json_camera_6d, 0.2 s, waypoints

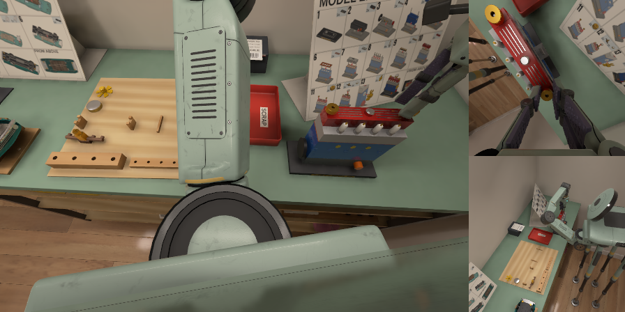R 322 -95 331, 0 48 88, 56 -73 40, 21. Base. Head -8 61. Camera 449, 0 -48 -88
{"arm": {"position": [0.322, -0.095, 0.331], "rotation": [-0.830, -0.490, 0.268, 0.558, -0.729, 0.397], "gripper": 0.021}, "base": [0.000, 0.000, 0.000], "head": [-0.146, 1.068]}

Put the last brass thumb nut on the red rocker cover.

{"arm": {"position": [0.321, -0.094, 0.332], "rotation": [-0.829, -0.491, 0.268, 0.559, -0.728, 0.397], "gripper": 0.000}, "base": [0.000, 0.000, 0.000], "head": [-0.146, 1.067]}
